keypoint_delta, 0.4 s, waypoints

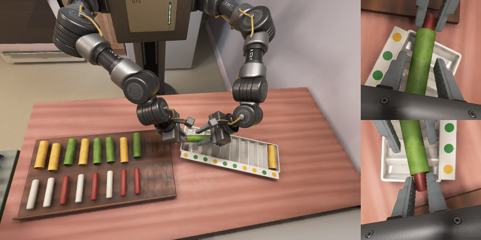R 73 631 281, 50 86 2, 4 0 -100, 18. L 139 633 283, -57 82 -2, -4 0 100, 41. Base. Camera 725, 9 87 49, 99 -10 0

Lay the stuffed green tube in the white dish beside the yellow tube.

R500500500500500495500500504 L500500500501501483499500517 B500500500
